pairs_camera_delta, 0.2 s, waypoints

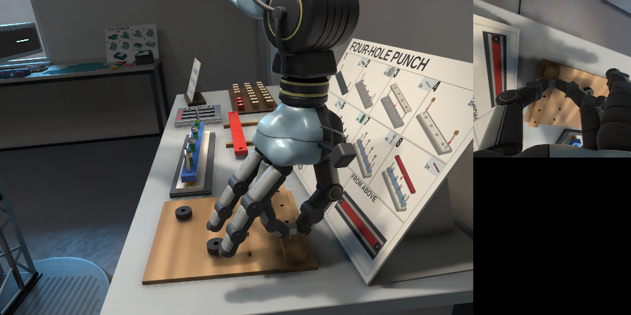R 80 93 517, -2 93 37, -95 10 -29, 11, tips 0 -19 176, 30 105 171, 0 16 178, -30 106 171. Base. Camera 360, -8 -91 -40

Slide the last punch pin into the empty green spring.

position x=-1 y=-10 z=-4 grip=-11 thumb thumb_x=+0 thumb_y=+6 thumb_z=-2 index index_x=+0 index_y=-4 index_z=+2 middle middle_x=+0 middle_y=-8 middle_z=-3 ring ring_x=+0 ring_y=+0 ring_z=+1 | base forward=+0 left=+0 turn_left=+0.0
